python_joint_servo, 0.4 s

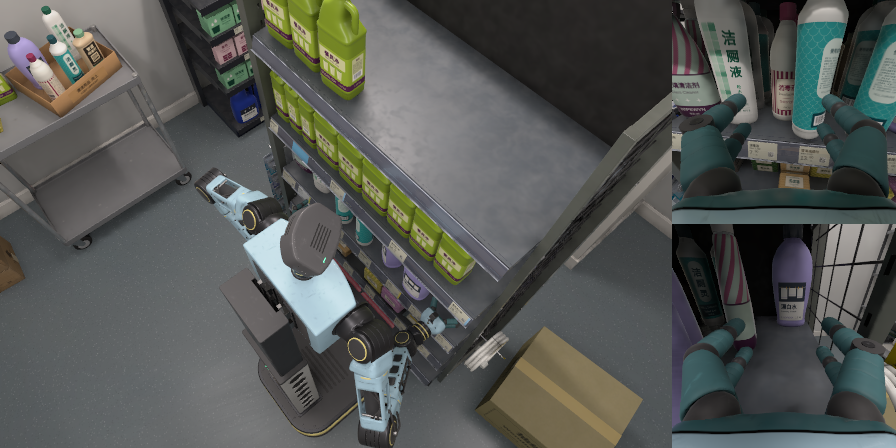R joints -33 37 -19 117 83 37 30, 435 -257 100, 100 -2 0, -2 -100 1, 79, tips 19 -48 132, 19 47 133, -19 47 133, -19 -46 132. L joints -30 72 -58 125 89 88 40, 285 305 103, 99 13 -1, 13 -99 0, 78, tips 19 47 131, 19 -47 132, -19 -47 131, -19 48 131. Torso joints 733. Base. Camera -173 -464 1655, 28 39 -88, 78 -63 -3
right.servo_j([-0.574, 0.648, -0.332, 2.036, 1.451, 0.648, 0.531])
right.gripper.move(0.079)
right.move_thumb(0.019, -0.048, 0.132)
right.move_index(0.019, 0.047, 0.133)
right.move_middle(-0.019, 0.047, 0.133)
right.move_ring(-0.019, -0.046, 0.132)
left.servo_j([-0.524, 1.255, -1.016, 2.179, 1.559, 1.536, 0.692])
left.gripper.move(0.078)
left.move_thumb(0.019, 0.047, 0.131)
left.move_index(0.019, -0.047, 0.132)
left.move_middle(-0.019, -0.047, 0.131)
left.move_ring(-0.019, 0.048, 0.131)
torso.move(0.733)
base.move(0.000, 0.000, 0.000)

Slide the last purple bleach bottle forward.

right.servo_j([-0.220, 0.508, -0.309, 1.797, 1.655, 0.467, 0.348])
right.gripper.move(0.090)
right.move_thumb(0.019, -0.053, 0.131)
right.move_index(0.019, 0.053, 0.131)
right.move_middle(-0.019, 0.053, 0.131)
right.move_ring(-0.019, -0.053, 0.131)
left.gripper.move(0.079)
left.move_thumb(0.019, 0.048, 0.131)
left.move_index(0.019, -0.048, 0.132)
left.move_ring(-0.019, 0.047, 0.131)
